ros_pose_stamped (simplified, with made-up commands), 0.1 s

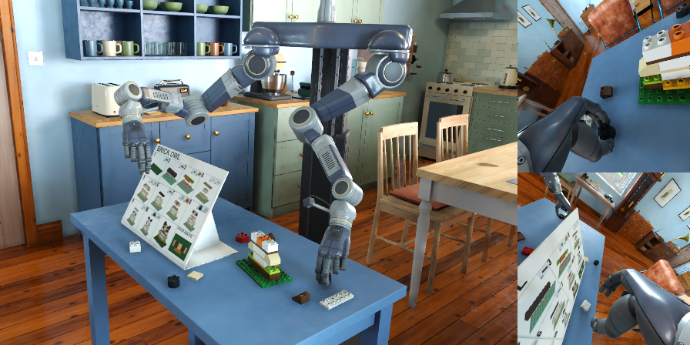R 451 -451 241, 0 0 -100, 71 70 0, 46, tips 15 16 125, 24 77 126, 6 77 125, -10 40 66, -22 39 59. L 505 147 24, 0 -1 -100, -100 5 0, 25, tips 15 -26 124, 24 -66 125, 6 -66 125, -10 -40 62, -21 -39 56. Base. Camera 1640 351 641, -90 -32 -28, -34 94 3
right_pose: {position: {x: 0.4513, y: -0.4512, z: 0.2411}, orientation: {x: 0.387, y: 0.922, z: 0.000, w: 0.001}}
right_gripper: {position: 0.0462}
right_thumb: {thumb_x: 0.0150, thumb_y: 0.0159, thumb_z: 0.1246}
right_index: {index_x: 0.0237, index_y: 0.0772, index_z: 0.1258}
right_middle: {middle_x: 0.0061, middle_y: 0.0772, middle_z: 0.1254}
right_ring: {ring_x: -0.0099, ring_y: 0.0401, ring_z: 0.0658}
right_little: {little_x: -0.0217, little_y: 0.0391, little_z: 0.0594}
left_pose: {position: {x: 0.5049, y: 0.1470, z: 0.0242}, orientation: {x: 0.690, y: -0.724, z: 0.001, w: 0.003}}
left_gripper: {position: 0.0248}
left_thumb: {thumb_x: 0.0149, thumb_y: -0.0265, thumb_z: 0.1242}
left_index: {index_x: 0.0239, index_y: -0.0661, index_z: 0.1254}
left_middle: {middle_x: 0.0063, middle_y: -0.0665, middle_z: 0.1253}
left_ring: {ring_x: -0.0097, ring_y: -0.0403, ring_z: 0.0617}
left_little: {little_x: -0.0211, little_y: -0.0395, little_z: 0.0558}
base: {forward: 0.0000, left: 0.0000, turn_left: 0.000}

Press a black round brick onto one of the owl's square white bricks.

right_pose: {position: {x: 0.4512, y: -0.4512, z: 0.2412}, orientation: {x: 0.387, y: 0.922, z: 0.000, w: 0.001}}
right_gripper: {position: 0.0461}
right_thumb: {thumb_x: 0.0151, thumb_y: 0.0160, thumb_z: 0.1246}
right_middle: {middle_x: 0.0061, middle_y: 0.0779, middle_z: 0.1254}
right_ring: {ring_x: -0.0099, ring_y: 0.0400, ring_z: 0.0657}
right_little: {little_x: -0.0213, little_y: 0.0398, little_z: 0.0593}
left_pose: {position: {x: 0.5043, y: 0.1428, z: 0.0573}, orientation: {x: 0.664, y: -0.748, z: 0.002, w: 0.004}}
left_gripper: {position: 0.0103}
left_thumb: {thumb_x: 0.0161, thumb_y: -0.0420, thumb_z: 0.1203}
left_index: {index_x: 0.0227, index_y: -0.0576, index_z: 0.1235}
left_middle: {middle_x: 0.0060, middle_y: -0.0594, middle_z: 0.1227}
left_ring: {ring_x: -0.0097, ring_y: -0.0403, ring_z: 0.0587}
left_little: {little_x: -0.0209, little_y: -0.0395, little_z: 0.0547}
base: {forward: 0.0001, left: 0.0000, turn_left: 0.000}
